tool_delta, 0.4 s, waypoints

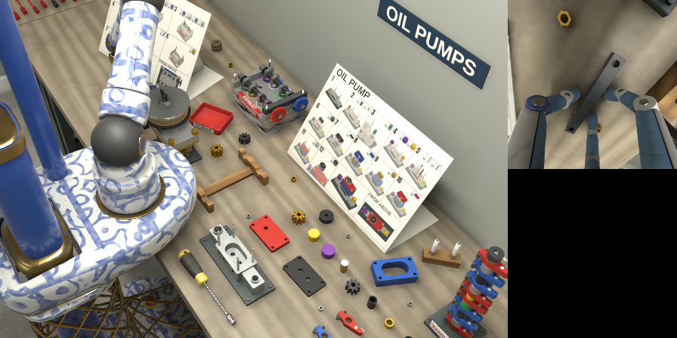R -363 1215 1329, 1 100 0, -83 0 -55, 43, tips 0 -29 147, 25 15 146, -25 15 147. Base. Camera 1236, 0 74 67, 100 -1 0

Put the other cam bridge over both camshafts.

R500500500500500500479t500512500i491495501m510494500 B500500500
